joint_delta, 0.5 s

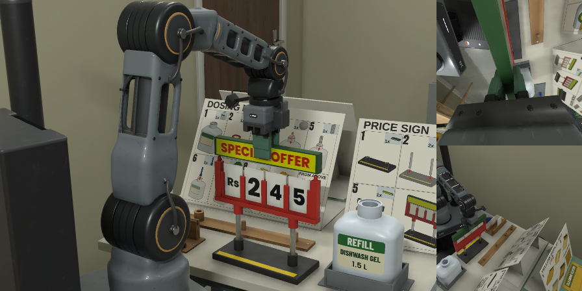R joints -15 2 110 0 68 89, 420 98 260, 0 0 -100, 96 28 0, 17. Torso joints 489. Camera -455 -869 663, 59 76 -29, 79 -62 -2

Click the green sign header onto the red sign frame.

R499505516498479502483
